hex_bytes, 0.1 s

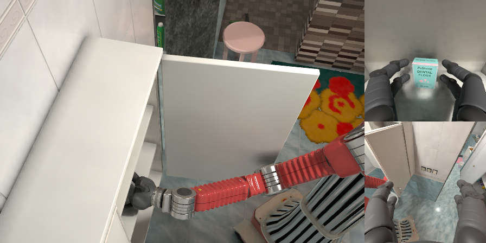R 583 675 898, -87 48 -8, -14 -10 99, 126, tips 18 -74 147, 18 74 147, -18 74 147, -18 -74 147. L -206 1046 433, -95 14 27, 28 0 96, 67, tips 18 42 147, 18 -41 147, -18 -42 147, -18 42 147. Camera 1093, 1 84 54, 100 -2 0

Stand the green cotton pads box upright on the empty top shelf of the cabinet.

8008008008008008000008008008008008008008008008008008008007FB8017C07F27EB80576D800800800800800800800800800800800800
